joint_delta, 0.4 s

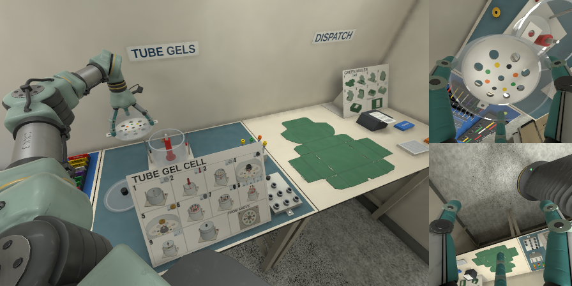R joints 6 116 19 106 -106 132 65, 310 -460 1300, 0 0 -100, 0 100 0, 142, tips 0 -82 147, 71 41 147, -71 41 147. L joints 102 72 -100 52 -125 113 -115, 432 682 1081, 0 0 -100, 54 -84 0, 142, tips 0 87 143, 74 -42 143, -73 -41 144. Torso joints 457. Base. Head 33 40. Camera 97 47 1502, 64 41 -65, 54 -84 0

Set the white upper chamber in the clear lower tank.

R500500499500500500499500 L499491503533500502518497t500468508i466528508m529522507 B500500500
